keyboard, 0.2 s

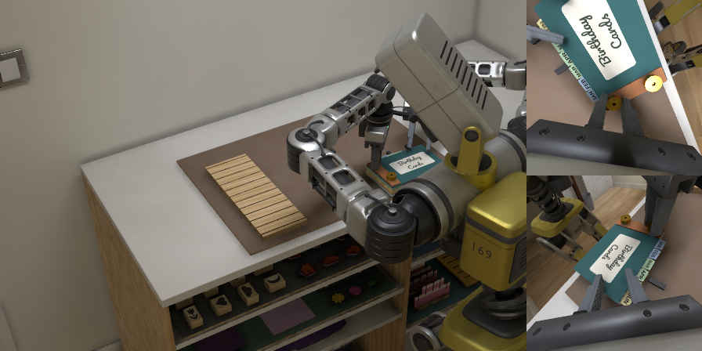R 350 1117 1637, -23 61 -75, -95 0 30, 37. L 230 1113 1571, 0 100 0, -27 0 -96, 24. Base. Camera 1172, -3 59 81, 100 5 0

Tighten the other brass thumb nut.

L> e25 x8
